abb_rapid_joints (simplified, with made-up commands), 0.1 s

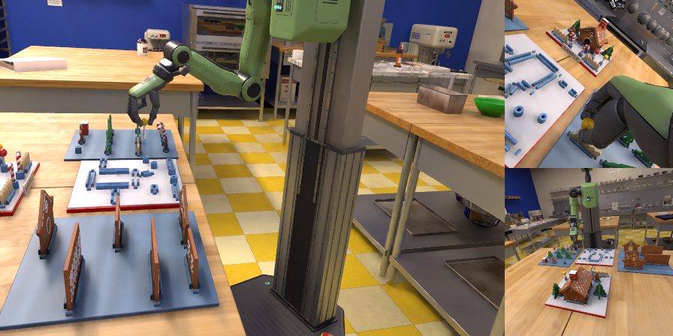R joints -1 6 120 -82 12, 460 -195 119, 0 1 -100, 99 -16 0, 14, tips 15 30 124, 23 59 125, 6 59 126, -11 43 56. Torso joints 901. Base. Camera 918 972 471, -56 -75 -36, -82 57 8
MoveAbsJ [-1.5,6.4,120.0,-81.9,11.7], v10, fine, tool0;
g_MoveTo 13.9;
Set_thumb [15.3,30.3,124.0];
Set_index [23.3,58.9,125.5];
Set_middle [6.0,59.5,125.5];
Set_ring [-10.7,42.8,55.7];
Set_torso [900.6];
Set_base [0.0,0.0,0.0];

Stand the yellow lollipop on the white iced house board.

MoveAbsJ [-1.5,6.4,120.0,-82.0,11.7], v300, fine, tool0;
g_MoveTo 0.0;
Set_thumb [16.2,42.9,120.4];
Set_index [22.2,53.4,123.8];
Set_middle [5.8,52.7,122.6];
Set_ring [-10.7,42.8,55.6];
Set_base [0.0,0.0,4.9];
